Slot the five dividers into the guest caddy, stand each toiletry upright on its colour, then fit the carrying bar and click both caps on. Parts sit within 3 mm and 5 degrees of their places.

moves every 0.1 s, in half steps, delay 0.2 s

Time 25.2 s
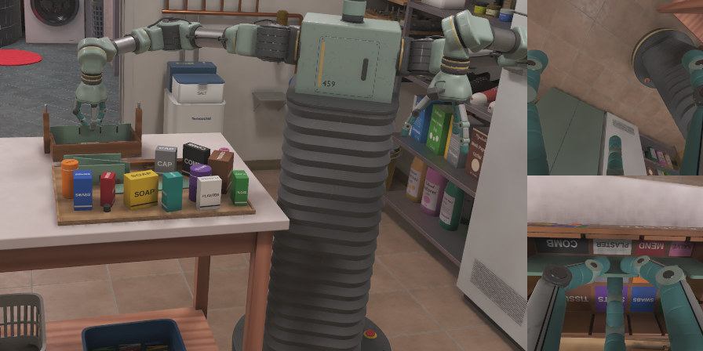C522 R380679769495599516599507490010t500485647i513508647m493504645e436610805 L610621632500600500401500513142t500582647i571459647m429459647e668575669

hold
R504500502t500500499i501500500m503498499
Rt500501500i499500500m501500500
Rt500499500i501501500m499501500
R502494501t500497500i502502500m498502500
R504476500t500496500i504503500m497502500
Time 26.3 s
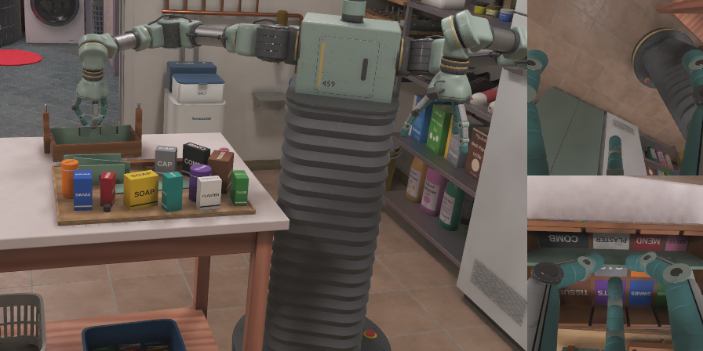C522 R383672767495599516599507490037t500471647i523514647m479512646e437607807 L610621632500600500401500513142t500582647i571459647m429459647e668575669

R601484424493496496500e499508497
R601486424491498495500e496512491
R602488422491498495500e490514481
R602488422491496495500e487516477
R602486422493496496500e481514467
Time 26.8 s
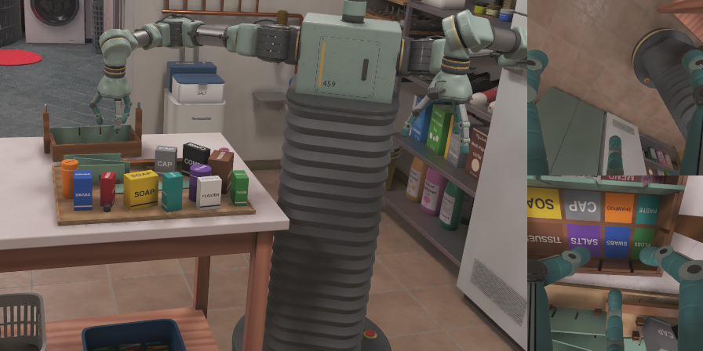C522 R404668750496599510600505492060t500461647i533519647m467519646e437609807 L610621632500600500401500513142t500582647i571459647m429459647e668575669

R601486424493496496500e478516459
R601486424493498496500
R600486422490496497500
R599488423491496495500
R595490428493496496500
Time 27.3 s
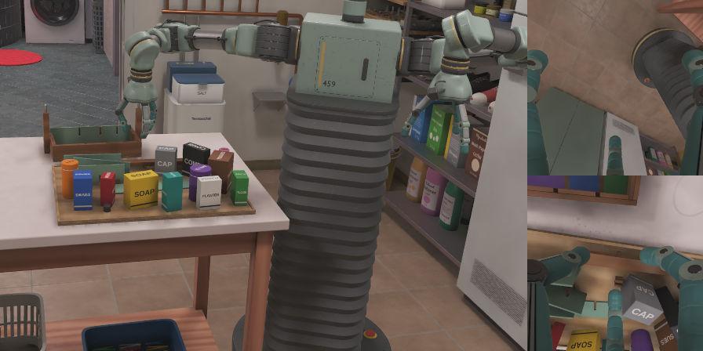C522 R427666732498600505600502495060t500461647i533519647m467519646e433612798 L610621632500600500401500513142t500582647i571459647m429459647e668574669

R574504446495498497500e475506440
R546516468e485504460
R522518489496500498500e496508482
R508508497
hold
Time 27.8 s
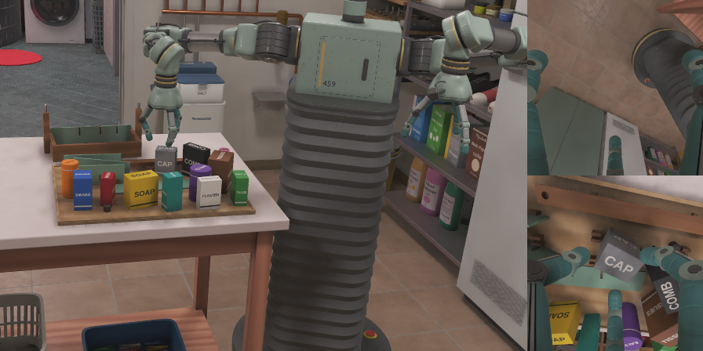C522 R443667719499600501600501497060t500461647i533519647m467519646e428612788 L610621631500600500401500513142t500582647i571459647m429459647e668575669

hold
hold
R502510501
R502522501
R501532503
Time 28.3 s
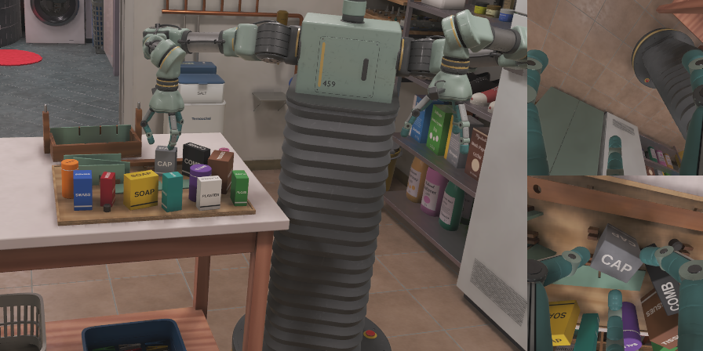C522 R443668719500600500600500497060t500461647i533519647m467519646e428613788 L610621632500600500401500513142t500582647i571459647m429459647e668574669

R501532503
R501522503
hold
hold
hold
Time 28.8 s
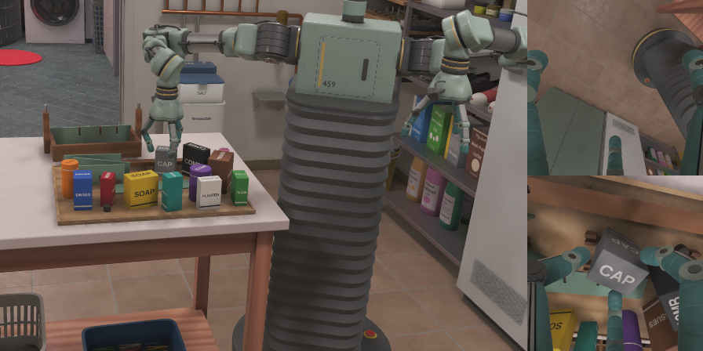C522 R443674719500600500600500497060t500461647i533519647m467519646e429613788 L610621632500600500401500513142t500582647i571459647m429459647e668575669

Rt500508500i495496500m504498501
Ri495497500
Ri495497500m504498501
Ri495497500m505497500
Rt500501500i495497500m505497500
Ri495497499m506497499
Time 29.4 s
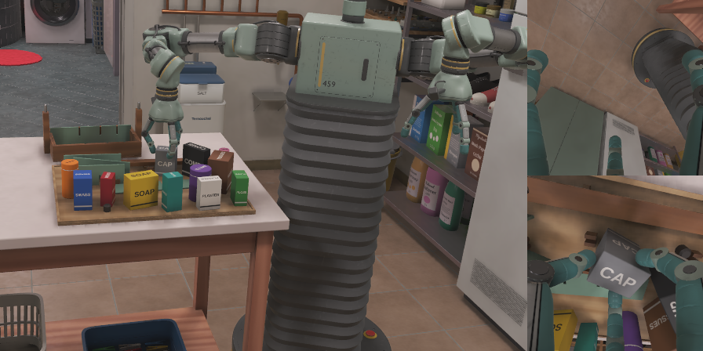C522 R443674719500600500600500497049t500469647i528516647m471517647e429613788 L610621632500600500401500513142t500582647i571459647m429459647e668574669

Rt500503499i494497499m506497499
Rt500504498
Rt500505498
Rt500505498
Rt500505498
hold
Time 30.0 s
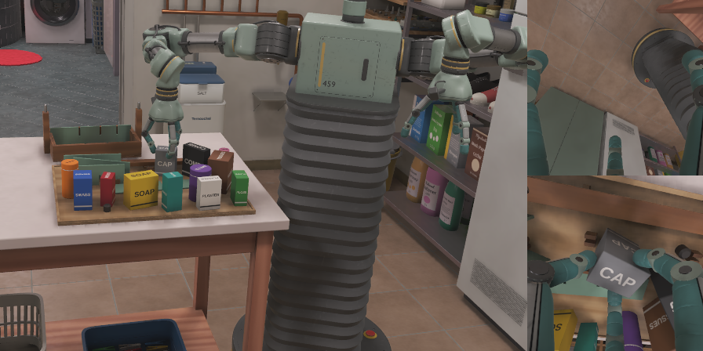C522 R443674719500600500600500497046t500470646i527515648m473515648e429613788 L610621632500600500401500513142t500582647i571459647m429459647e668574669

hold
R503472504
R501448512
R498432538e512498533
R497436571e528506562
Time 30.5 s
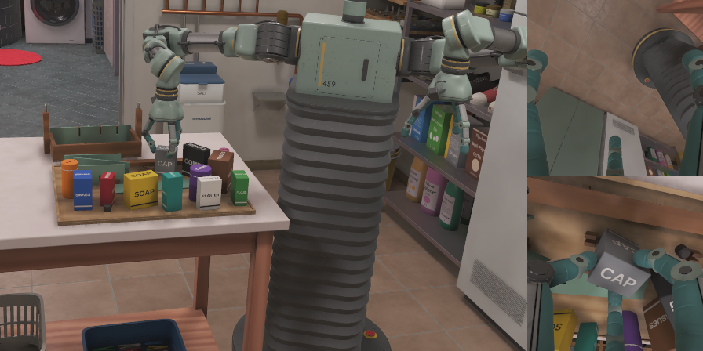C522 R443672719500600500600500497045t500470646i527516648m472516648e429613789 L610621632500600500401500513142t500582647i571459647m429459647e668575669

R493460603e549514596
R489488623e569512618
R487510633e585506626
R486518635e598502624
R488518634e605494614
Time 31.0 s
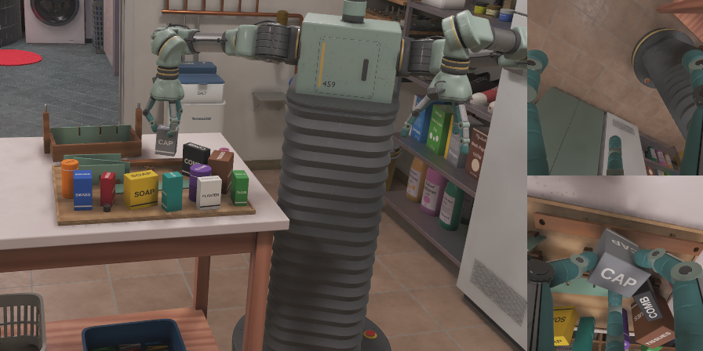C522 R441663737500600499600500497045t500470646i527516648m472516648e441615811 L610621632500600500401500513142t500582647i571459647m429459647e668575669

R488516627e607494602
R493512600
R495508565
R498504542
R497504535502500501500
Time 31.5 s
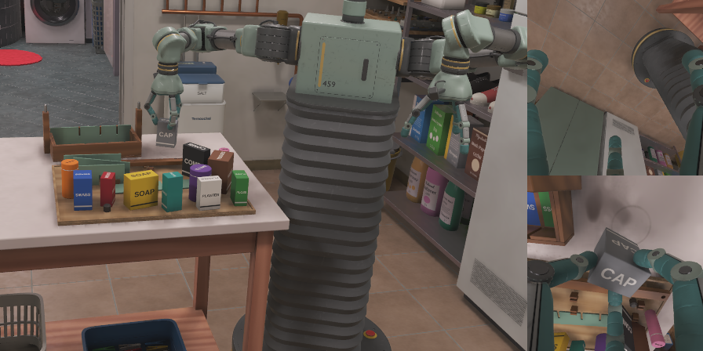C522 R438667764500600499600500497045t500470646i527516648m472516648e462614831 L610621632500600500401500513142t500582647i571459647m429459647e668575669

R497504535
R497504535e524470519
R497504537502498501500e515406519
R497506535500500500500e503348506
R498514538e500342496
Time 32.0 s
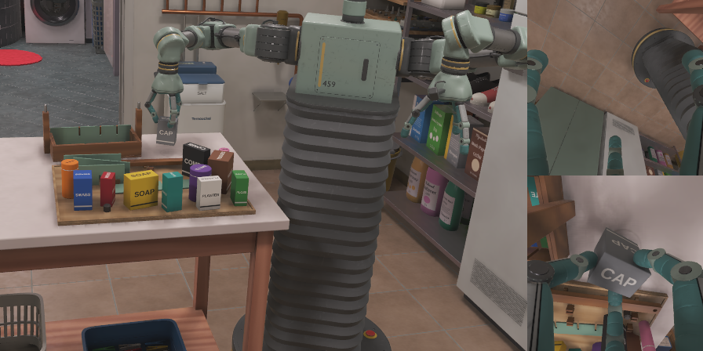C522 R437669772500600500600500497045t500470646i527516648m472516648e467608836 L610621632500600500401500513142t500582647i571459647m429459647e668575669

R500520534e499382488
R500514522e500438491
hold
hold
hold
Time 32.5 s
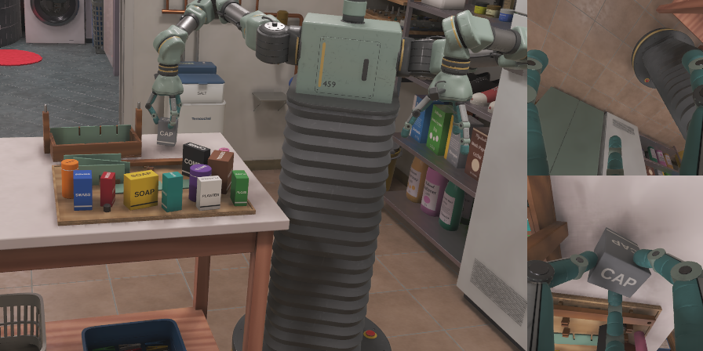C522 R437672778500600500600500497045t500470646i527516648m472516648e467585835 L610621631500600500401500513142t500582647i571459647m429459647e668575669

hold
R499500502499500497500
R499506502498500495500
R496510503499500493500
R496512503499500493500
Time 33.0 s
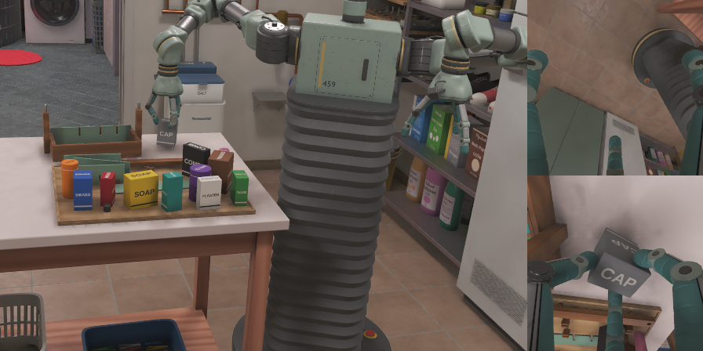C522 R436673778501600500600499497045t500470646i527516648m472516648e467585834 L610621632500600500401500513142t500582647i571459647m429459647e668575669

R496514503
R501514503
hold
R504502502
hold
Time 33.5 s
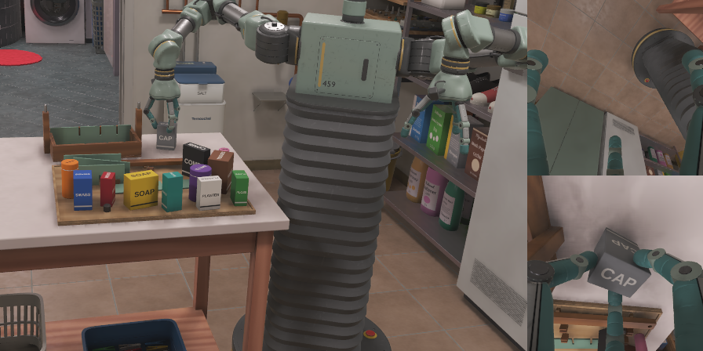C522 R436676779505600499600495497045t500470646i527516648m472516648e465587834 L610621632500600500401500513142t500582647i571459647m429459647e668575669

hold
hold
hold
R501500503
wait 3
Rt500500501i497498499m503499499
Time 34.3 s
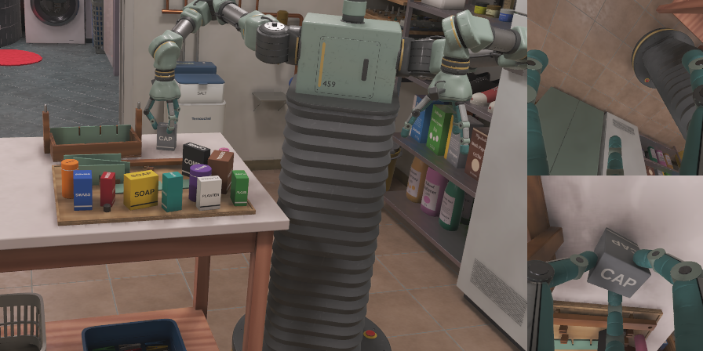C522 R436676779505600500600495497047t500470646i527516648m472516648e465587834 L610621632500600500401500513142t500582647i571459647m429459647e668575669

Rt500501500i499500500m501500500
Rt500499500i501501500m499501500
R501500503t500497500i503502500m498501500
Rt500496500i504502500m497502500
R502498501t500493500i507504499m493504499
R502486501t500496500i505503499m495503499
R502472501t500497500i502501499m498501499
R501464503
R502464501
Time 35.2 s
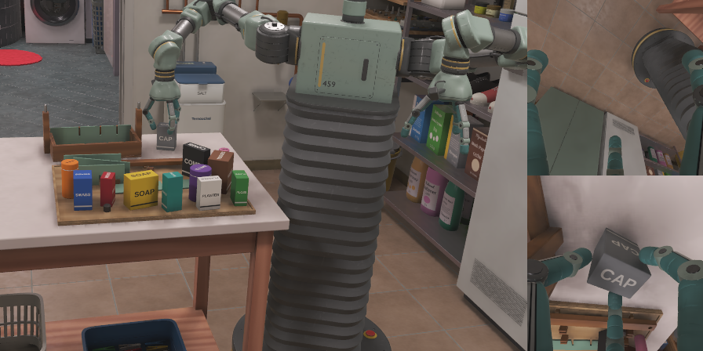C522 R436676779505600500600495497061t500463646i534520647m466520647e465586834 L610621632500600500401500513142t500582647i571459647m429459647e668575669

R504476502
hold
hold
hold
R499482502
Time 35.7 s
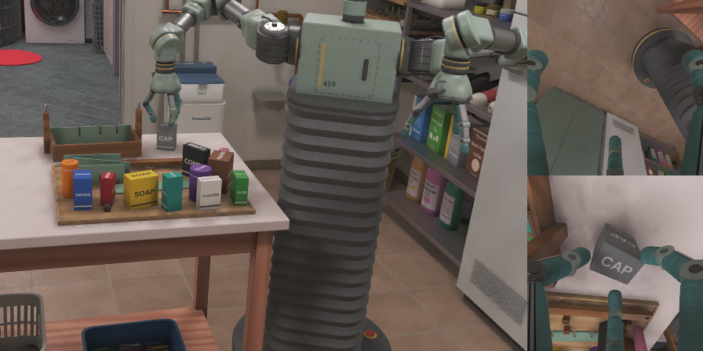C522 R436670779505600500600495497061t500462646i534519647m466519647e467583834 L610621632500600500401500513142t500582647i571459647m429459647e668575669

R501468503e505470496
R501456503e501430480
R504458502e495398461
R502470501e493414462
hold
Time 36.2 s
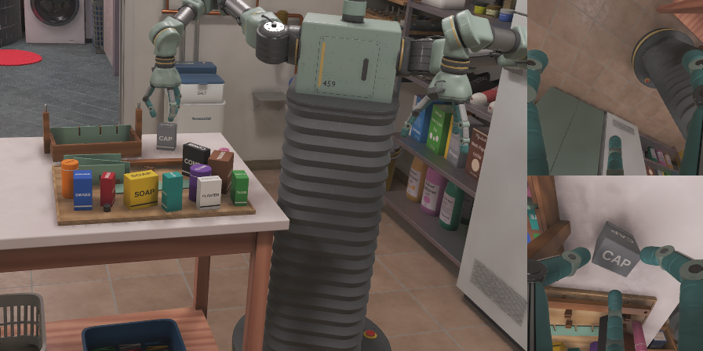C522 R436665779505600500600495497061t500462646i534519647m466519647e467573831 L610621632500600500401500513142t500582647i571459647m429459647e668575669

hold
hold
hold
hold
B500500494
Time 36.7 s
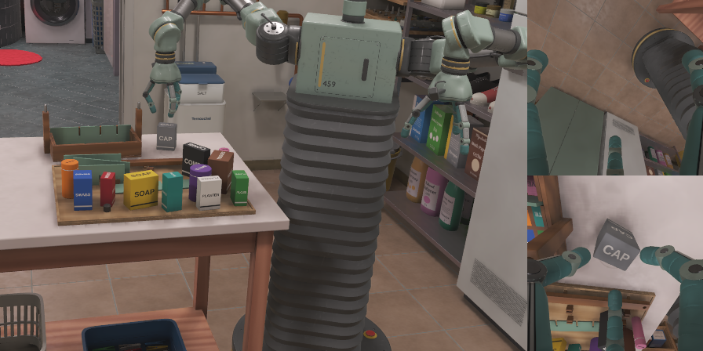C522 R436663779505600500600495497061t500462646i534519647m466519647e467567828 L610621632500600500401500513142t500582647i571459647m429459647e668575669

B499499484
B498498472
B497497462
B496497452
B495496442
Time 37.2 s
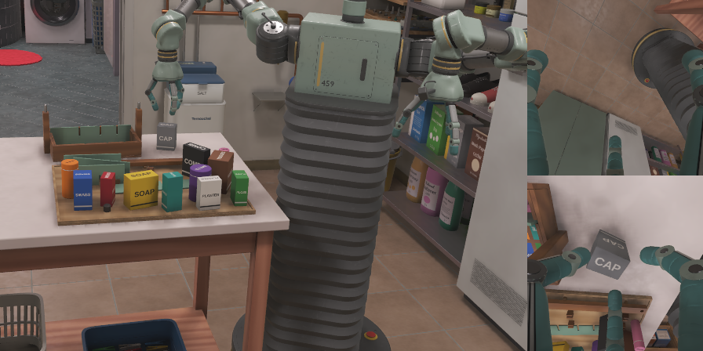C522 R437663789505600499599495490061t500462646i534519647m466519647e471567836 L600621630500600500402500520142t500582647i571459647m429459647e661575663

B495496434
B494495428
B494495423
B494495420
B494495418
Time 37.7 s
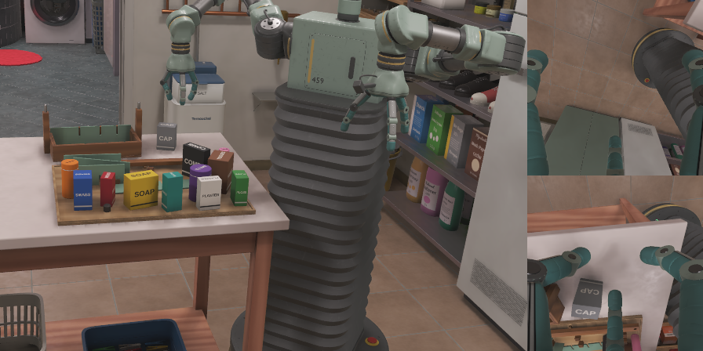C522 R446663823504600498594495466061t500462646i534519647m466519647e491567861 L566621629500600500410500543142t500582647i571459647m429459647e633575647

B493495418
B493495420
B494495423
B495495428
B495496435
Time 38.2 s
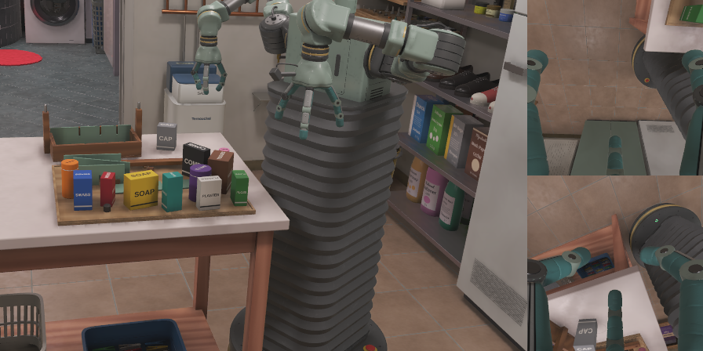C522 R468663860504600497580495440061t500462646i534519647m466519647e522567883 L527621640500600500426500567142t500582647i571459647m429459647e596575636

B495497444
B496497452
B497497462
B498498473
B499499486
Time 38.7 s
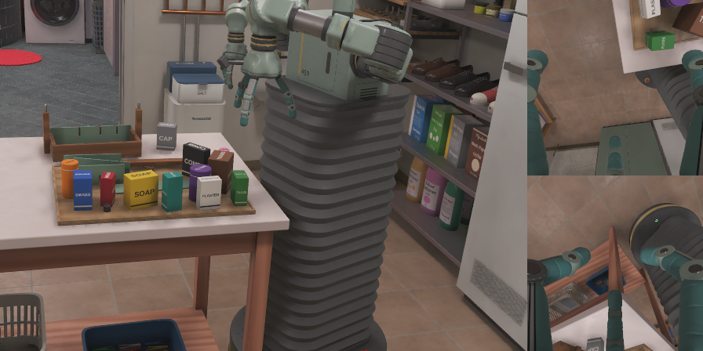C522 R488663880503600496567495426061t500462646i534519647m466519647e545567892 L502621653500600500441500581142t500582647i571459647m429459647e569575636

hold
hold
hold
hold
hold
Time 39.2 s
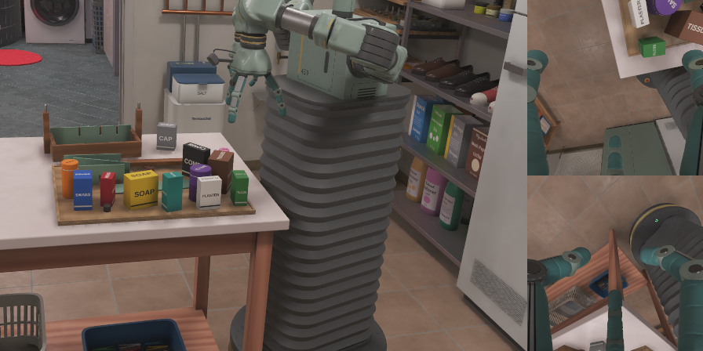C522 R490663882503600496565495424061t500462646i534519647m466519647e548567893 L499621654500600500443500582142t500582647i571459647m429459647e566575637

hold
hold
hold
R484492483500494500500 L494494508500502500500t500497500i497502500m503502500
R464488465500488500500 L481496519t500488500i490506500m510506500
R436480441501480503500 L458518537500506500500t500488500i490506500m510506500
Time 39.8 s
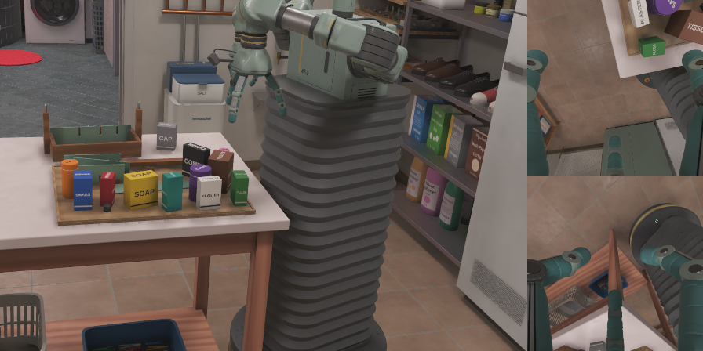C522 R490663882503600496565495424061t500462646i534519647m466519647e547567893 L499621655500600500443500582142t500582647i571459647m429459647e566574637

R416478428501474503500 L439548552500508500500t500490500i491505500m509505500
R405474418501470503500e389510514 L427570561500510500500t500494500i490505500m510505500
R402474415501470503500 L424578562500510500500t500495500i490505500m510505500
R403472413501470503500 L424578562501510503500t500495500i491506500m509506500
R406472412501470503500 L428578564501510503500t500494500i497502500m503502500
